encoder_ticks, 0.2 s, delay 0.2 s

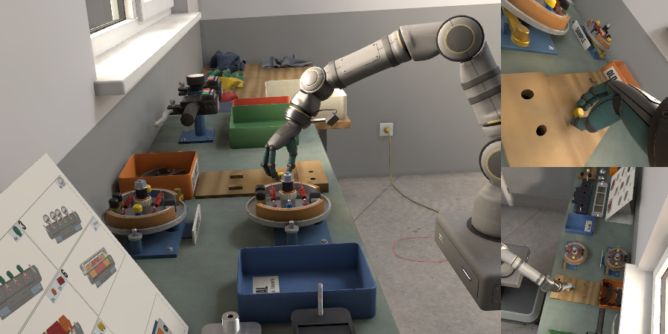R joints 41 20 20 96 30 44 -68, 524 -117 20, 0 0 -100, 91 43 0, 21, tips 12 22 105, 20 56 105, 6 56 105. Torso joints 411. Base. Camera 569 1071 463, 2 -94 -34, -100 0 -5
2518,2273,2271,3142,2394,2549,1279,21,12,22,105,20,56,105,6,56,105,411,0,0,2048

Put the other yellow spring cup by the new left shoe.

2518,2274,2271,3143,2396,2547,1277,0,12,30,104,20,47,105,6,49,105,411,0,0,2048
